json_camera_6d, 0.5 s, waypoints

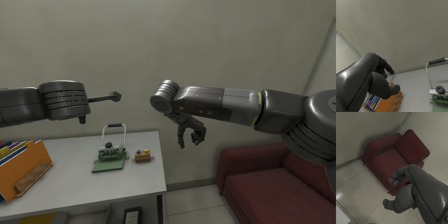R 82 119 433, 0 94 35, 89 -16 42, 44, tips 15 17 124, 24 76 125, 6 77 125, -10 40 66, -21 39 60. L -322 15 415, -37 62 70, 53 75 -38, 18, tips 15 -24 125, 15 -69 126, 6 -44 74, -10 -40 66, -22 -39 60. Base. Camera 490, -1 -94 -35
{"right": {"position": [0.082, 0.119, 0.433], "rotation": [-0.449, -0.313, 0.837, 0.893, -0.161, 0.419], "gripper": 0.044, "thumb": [0.015, 0.017, 0.124], "index": [0.024, 0.076, 0.125], "middle": [0.006, 0.077, 0.125], "ring": [-0.010, 0.040, 0.066], "little": [-0.021, 0.039, 0.060]}, "left": {"position": [-0.322, 0.015, 0.415], "rotation": [0.762, -0.230, 0.606, 0.533, 0.754, -0.384], "gripper": 0.018, "thumb": [0.015, -0.024, 0.125], "index": [0.015, -0.069, 0.126], "middle": [0.006, -0.044, 0.074], "ring": [-0.010, -0.040, 0.066], "little": [-0.022, -0.039, 0.060]}, "base": [0.000, 0.000, 0.000]}

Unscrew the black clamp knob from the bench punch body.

{"right": {"position": [0.079, 0.120, 0.435], "rotation": [-0.450, -0.311, 0.837, 0.893, -0.163, 0.419], "gripper": 0.044, "thumb": [0.015, 0.017, 0.125], "index": [0.024, 0.076, 0.126], "middle": [0.006, 0.077, 0.125], "ring": [-0.010, 0.040, 0.067], "little": [-0.021, 0.039, 0.059]}, "left": {"position": [-0.325, 0.017, 0.418], "rotation": [0.762, -0.230, 0.606, 0.534, 0.752, -0.386], "gripper": 0.018, "thumb": [0.015, -0.024, 0.125], "index": [0.015, -0.070, 0.126], "middle": [0.006, -0.044, 0.075], "ring": [-0.010, -0.040, 0.066], "little": [-0.022, -0.039, 0.060]}, "base": [0.044, 0.083, 0.058]}
